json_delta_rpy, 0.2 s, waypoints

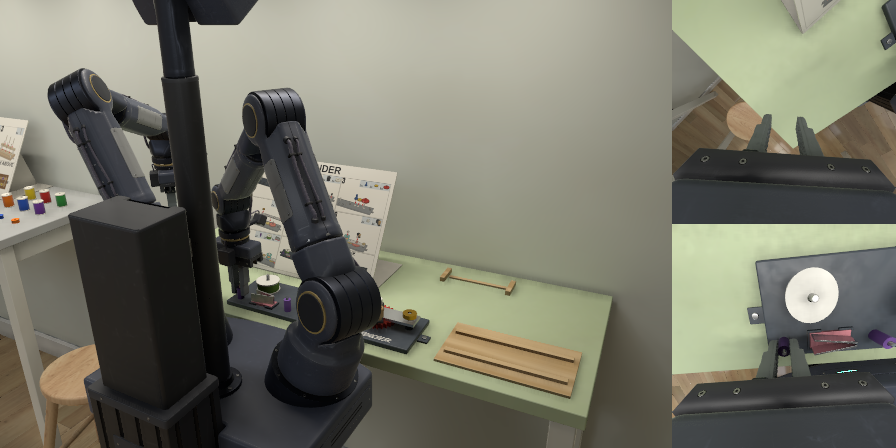R 264 175 36, 0 0 -100, 0 -100 0, 15. L 354 449 151, 0 0 -100, -71 -71 0, 33. Base. Camera -662 -608 663, 81 46 -37, 48 -87 -2

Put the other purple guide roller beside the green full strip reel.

{"right": {"position": {"x": -0.1, "y": -0.3, "z": -0.7}, "grip": 0.25}, "left": {"position": {"x": 0.0, "y": 0.2, "z": -0.1}}, "base": {"forward": 0.0, "left": 0.1, "turn_left": 0.0}}
